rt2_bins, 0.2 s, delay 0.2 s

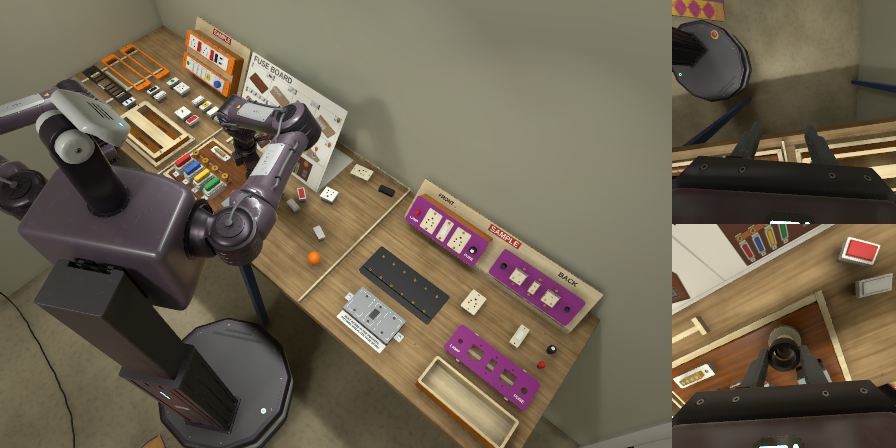R 518 -63 79, 0 0 -100, -77 -64 0, 42. L 421 344 131, 0 0 -100, 70 71 0, 58. Base. Camera -353 -515 1270, 52 10 -85, 20 -98 0

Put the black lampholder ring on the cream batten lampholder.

0 128 128 125 128 128 128 181 128 128 128 128 128 128 120 128 128 128
